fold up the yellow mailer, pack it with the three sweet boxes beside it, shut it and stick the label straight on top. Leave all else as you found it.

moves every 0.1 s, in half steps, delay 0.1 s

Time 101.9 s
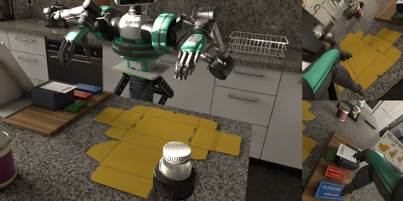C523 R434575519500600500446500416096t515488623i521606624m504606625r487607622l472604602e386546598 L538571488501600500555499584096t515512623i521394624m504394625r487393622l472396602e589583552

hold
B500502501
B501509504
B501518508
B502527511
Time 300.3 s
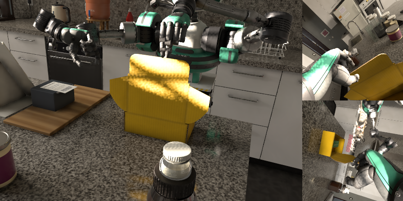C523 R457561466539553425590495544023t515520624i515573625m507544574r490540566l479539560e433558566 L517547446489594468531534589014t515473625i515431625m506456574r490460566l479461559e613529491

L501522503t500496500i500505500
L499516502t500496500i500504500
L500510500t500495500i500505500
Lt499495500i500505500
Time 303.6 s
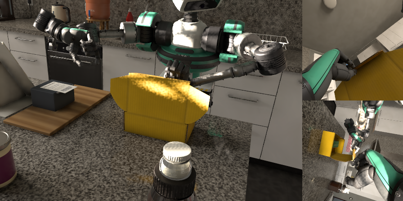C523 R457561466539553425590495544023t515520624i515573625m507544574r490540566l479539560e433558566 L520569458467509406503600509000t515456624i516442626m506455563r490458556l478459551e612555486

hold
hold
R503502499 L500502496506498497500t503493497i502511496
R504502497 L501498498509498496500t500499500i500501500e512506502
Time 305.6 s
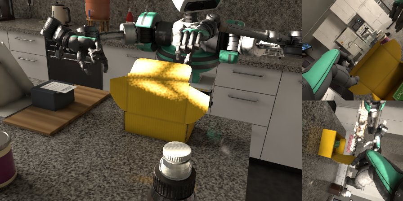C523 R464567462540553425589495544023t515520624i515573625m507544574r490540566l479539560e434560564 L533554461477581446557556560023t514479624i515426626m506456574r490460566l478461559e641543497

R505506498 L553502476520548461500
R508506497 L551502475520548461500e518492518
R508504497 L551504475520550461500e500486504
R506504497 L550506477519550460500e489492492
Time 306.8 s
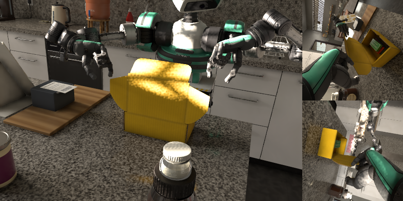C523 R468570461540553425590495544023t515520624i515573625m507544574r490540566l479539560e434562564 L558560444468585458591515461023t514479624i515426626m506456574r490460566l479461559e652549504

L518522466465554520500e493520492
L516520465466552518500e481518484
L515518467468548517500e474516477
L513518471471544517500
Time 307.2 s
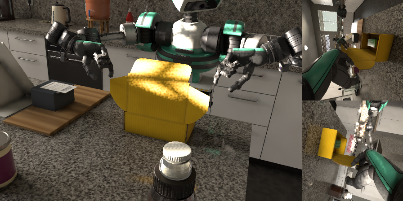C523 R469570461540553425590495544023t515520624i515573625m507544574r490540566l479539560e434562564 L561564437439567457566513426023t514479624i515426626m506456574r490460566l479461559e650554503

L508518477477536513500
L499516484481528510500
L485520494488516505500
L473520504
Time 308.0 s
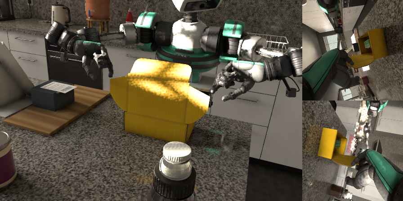C523 R468570461540553425590495544023t515520624i515573625m507544574r490540566l479539560e434562564 L557569433423553465544505411023t514479624i515426626m506456574r490460566l479461559e642559497

hold
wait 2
R501498503
hold
hold
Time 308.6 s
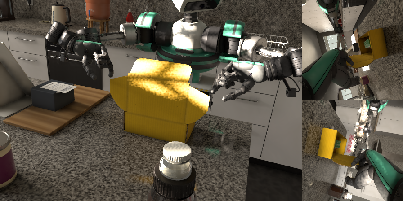C523 R469570461540553425590495544023t515520624i515573625m507544574r490540566l479539560e434562564 L558570433423553465545505411023t514479624i515426626m506456574r490460566l479461559e643559497

hold
R509506500t500505500i500496500 L490504502t501496501i500506500
R519512499 L482510504500502500500
R522516496t500505500i500495500 L477514506i500506500
R523516494500502500500t500504500i500495500e500502500 L475514505t500495500i500506500
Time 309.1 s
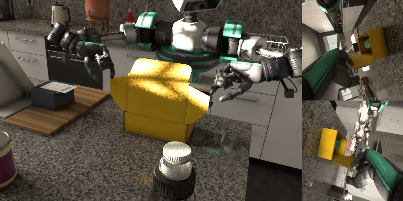C523 R471571461540553425590495544019t515524624i515571625m507544574r490540566l479539560e434563564 L556571434423553465544505410018t515477625i515430626m506456574r490460566l479461559e642559496

R525518495t500504500i500495500e499500502 L474514507t500494500i500506500
R522514496t500504500i500495500 L476512508t500494500i501506500
R520514497t500504500i500495500 L481512506500502500500t500494500i501507500
R515510497t500504500i500495500 L485508503t500494500i501506500
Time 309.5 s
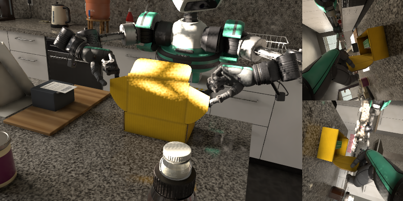C523 R475575460539553425590495543011t515528624i515565625m507544574r490540566l479539560e434564564 L550574435423553465544505410009t515471625i515437626m506456574r490460566l479461559e640560496

R510506498t499504500i500495500 L490506502t500494500i501506500
Rt500504500i501495500 Lt500494500i501507500
Rt500504500i501495500 Lt500494498i500505498
R499500502500502500500t500499500i501495500 Lt502487495i502512495m500500497r500500498l500500498
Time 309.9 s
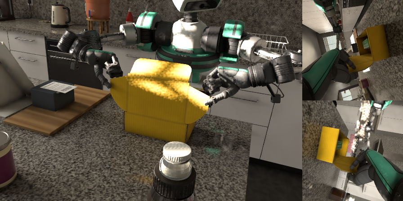C523 R478576459539553425590495543004t515532624i516559626m507544574r490540566l479539560e435564564 L548575435422553466543505410002t515466625i516443627m506456574r490460566l479461559e639561495

R501500503498504499500t500499500i500495500 L501500503499496502500t503480492i503518491r500500497
R503500504496508500500t500505499i500496499 L502498505498490504500t503480492i504520491m500500497l501500497
R509500514493514501500t502515496i502491496m500500498r500500498l500500498 L503500515495486506500i503520491m500500497r500500497
R516500522491518500500t503522493i503485493m500500497r500500497l501500497 L503500524490482506500t502484494m500500497r500500497l501499498
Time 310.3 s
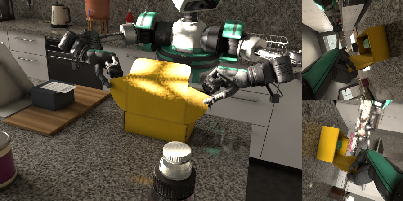C523 R478576459537552423591495541002t515532625i516555626m507544574r490540566l479539560e434565566 L548575436423552464546506411000t515462623i516445625m506456571r490460564l479461557e641562496

R524500528490522502500t503521492i503483492m500500497 L499500536490476506500m500500497l500500498e557492543
R531500527490526502500m500500497r500500497l501501497 L494500542491472504500m500500497r500500497l500500498
R540500523487530502500i503483492m500500497r500500497 L486500544490470506500
R544502519486532502500i503484493m500500497l500500498 L478504543487470507500t502483493i499514493m500500497r500499497l500499498
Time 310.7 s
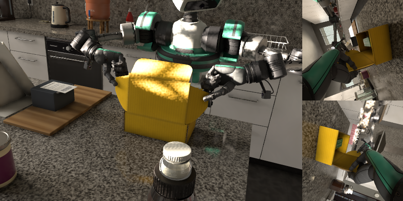C523 R482577464523547415597498525000t515538623i517553624m507544570r490540563l479539557e429565577 L548575442428546448560502420000t516462623i520449624m506456568r490460561l479460555e652560505

R545502512485532503500m500500497r500500497l500500498 L472504537486470506500
R544502507486530506500e494462512 L469502533487470504500i501513494m500500497r500499498l500499498
R540504505489526508500t501515494m500500497r500501497l500501498e496456498 L472502528487474502500
R534504504490520506500e499472493 L476504524488480501500t503484494m500499498r499499498l500499499e503484504
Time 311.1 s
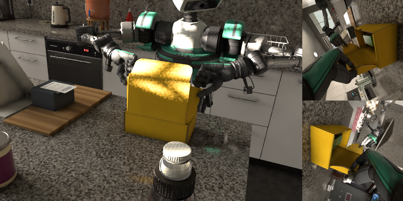C523 R490577467500538407600503502000t516540623i517552624m507544567r490540559l479540554e427561584 L543576449442538428577497436000t515461623i517448624m506456565r490459558l479459552e659559511

R529506504491516504500 L480508521489482499500i500516492l500499499
R524508506490514506500t500514495i503484493m500501498r499501499l500501498 L482510522488486501500
R520516510489512508500 L488518528487490500500r500498499
R516520517487510511500 L497522528483494498500
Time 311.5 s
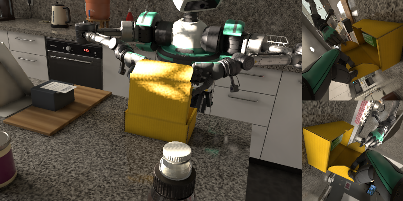C523 R496579468487531406599507489000t517540623i517553625m507544565r490541557l478541552e428559582 L539577453452531418585493448000t518461623i520448625m506455563r490458556l478458551e659557512

R509524521487504511500i503483492m500500499r500501499 L502528526483498498500
R506528523487500511500 L509532523485500499500
R501530523488500510500 L512534520487502500500
R499530520489500508500 L510532514487502500500
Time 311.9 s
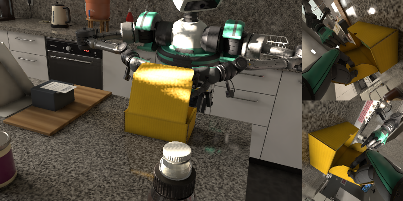C523 R499583472482521404598513484000t518540623i520553625m507545563r490542556l478541551e428567584 L540582459454521413586487451000t517461623i519447625m506455563r490457556l478458551e661560515

R497526514492498507500 L508528511489502499500
R497520510 L505522507495500497500
R498512504 L504512502
R499504502501500503500
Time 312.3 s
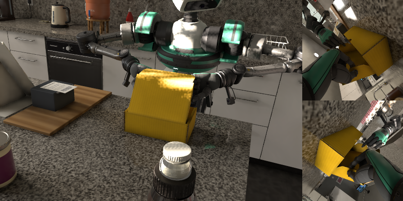C523 R499588475482514403597516484000t519540623i521553625m507545563r490542556l478541551e428571589 L542586462453514413586483451000t517461623i519447625m506455563r490457556l478458551e663562518

hold
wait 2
Lt503477490i502523487
Lt503474488i503527485
Lt503473487e499514502
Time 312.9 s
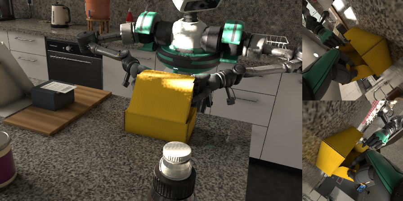C523 R499588476482514403597517484000t518540623i521553625m507545563r490542556l478541551e428571589 L542587462453514413586483451000t517461623i519448625m506455563r490457556l478458551e663562518

L500502496
Le499516502
Rt499514494i499482491r500501499
L500502496500498500500e501518503
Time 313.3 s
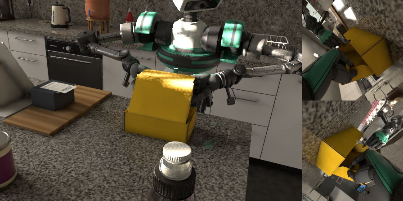C523 R498588476482513403597518484000t518540623i521553625m507545563r490542556l478541551e428571589 L542587462453514413586483451000t517460623i517448625m506455563r490457556l478458551e663564519

Le500524504
Rt501514495i503484493 Le500524504
Le500522504
Le497528505
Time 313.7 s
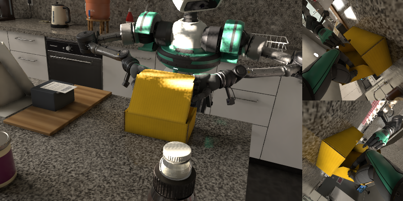C523 R498588476482514403597518484000t516539623i517552624m507545563r490543556l478541551e428571589 L542587462453513413586483451000t516460623i517448625m506455563r490457556l478458551e663568519

Le496532507
Le495534509
Le495536509
Le494540511
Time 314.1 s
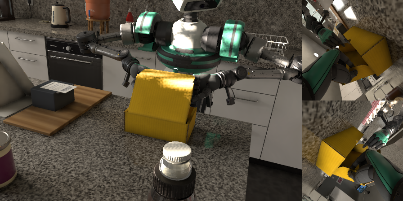C523 R498588476482514403597518484000t516539623i517552625m507545563r490543556l478541551e428571589 L542587462453513413586483451000t516460623i517448625m506455563r490457556l478458551e663574521

Le491548513
Le487554516
L502506496e482560518
Le477566522
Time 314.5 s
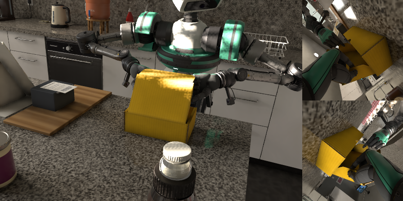C523 R498588476482514403597518484000t516539623i517552625m507545563r490543556l478541551e428571589 L542587462453513413586483451000t517460623i517448625m506455563r490457556l478458551e661583524

Le469570525
Le461574527
L499506497t503475488i506527484e453578530
Le446578530
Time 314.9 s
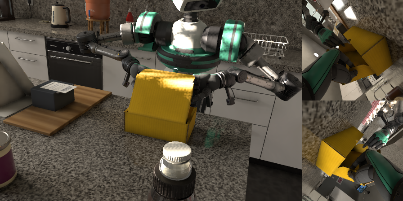C523 R498588476482514403597518484000t516539623i517552625m507545563r490543556l478541551e428571589 L542586462453513413586482451000t517460623i517448625m506455563r490457556l478458551e655597529

L499506497503500499500e438576533
Lt502485495i503516493e445560528
L500506500t500499500i500501500
Lt500501500i500499500
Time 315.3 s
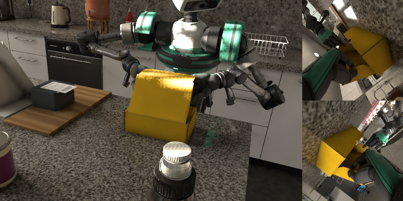C523 R498588476482514403597518484000t516539623i517552625m507545563r490543556l478541551e428571589 L542586462453513413586483452000t516460623i517448624m506455563r490457556l478458551e644611535

Ri503483492 Lt500501500i500499500
L503504499t501501499i500498499
L502502501t501501499i500497499
L506500505500504500500t500508500i499490500m500500502r500501502l500501501
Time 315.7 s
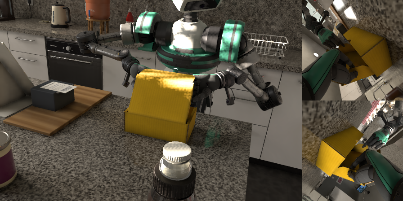C523 R498588476482514403597518484000t517539623i518552625m507545563r490543556l478541551e428571589 L542587462453513413586483452000t516464624i517446625m506455563r490457556l478458551e643612535

L519496515500512500500t499515500i498485501m500500504r500502506l501502505
L541490517500516500500t499523500i499481501m500501504r500502504l500501504e539476520
L568482513502514501500t499522500i499481501m500501507r500503504l501502504e541478535
L573474498508504497500t500518500i500481500m500500505r500502504l501502503e535476523
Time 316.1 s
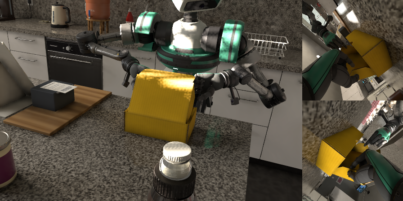C523 R498588476482514403597517484000t517539623i519552625m507545563r490543556l478541551e428571589 L546586465447514416582483445019t516478624i515431625m506455566r490459560l478460555e649609538

L551470479520488492500t500515500i500481500m500500506l501501503e528464481
R501502498 L528466467531472489500t500515501i500482500
L514464469537462485500t500513501i500487500r500500502l500500501
L508462477540458485500t500510500i500490499l500500501
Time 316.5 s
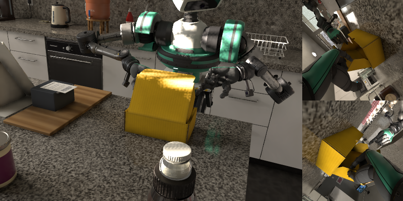C523 R499588476482513403597518484000t517539623i519552625m507545563r490543556l478541551e428571589 L558581462454527416585486449054t515500624i515407626m506456573r490461564l479461558e655601535

L507462486541456485500m500500501r500499501l500500501
L507464490541456485500r500499501
L503464490540456489500
L496464487538456493500
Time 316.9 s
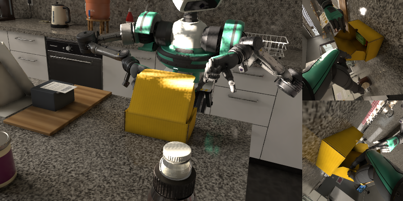C523 R499588476482513403597518484000t517539623i519552625m507545563r490543556l478541551e428571589 L561574458486556418596486474068t515510624i515397624m506456574r490460565l479461559e655585516

L480462492537454494500
L467460499538450497500
L461458502536446501500e398454427
L461458505536444501500e420430442
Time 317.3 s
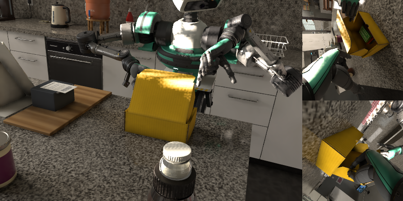C523 R499588476482514403597518484000t517539623i519552625m507545563r490543556l478541551e428571589 L559568457515577438599485505069t515510623i515397624m506456574r490460566l479461559e637578498

L465460502536444501500e436414458
L466462500536446501500e446410470
L456478497532446503500e449418480
L448496496531442505500e450430488
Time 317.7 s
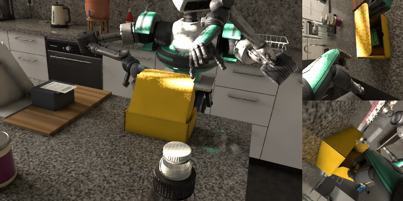C523 R499588476482514403597518484000t517539623i519552625m507545563r490543556l478541551e428571589 L552560459534590472589478540069t515510623i515397624m506456574r490460566l479461559e622561488

L440512494530442507500e452440493
L437522494529442506500e450448496
L438524493529442506500e448450500
L440524494526444507500e449454503
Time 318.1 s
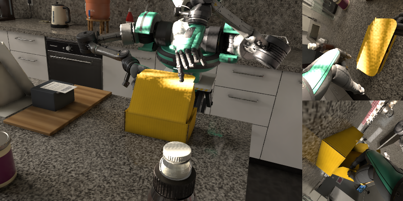C523 R499588476482514403597518484000t517539623i519552625m507545563r490543556l478541551e428571589 L539562459536593509566468568069t515510623i515397624m506456574r490460566l479461559e610548486

L445524494523450508500e455468504
L453520496521456507500e456488502
L463518497518464505500
L471516499512472502500
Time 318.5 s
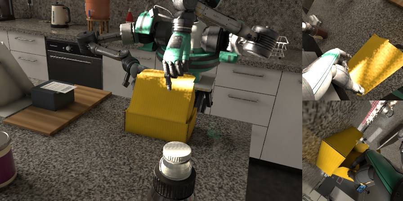C523 R499588476482514403597517484000t517539623i519552625m507545563r490543556l478541551e428571589 L526567460524589539539455580069t515510623i515397624m506456574r490460566l479461559e600541487

L485524508508482502500
L496532516504492502500
L504536518
L505534516
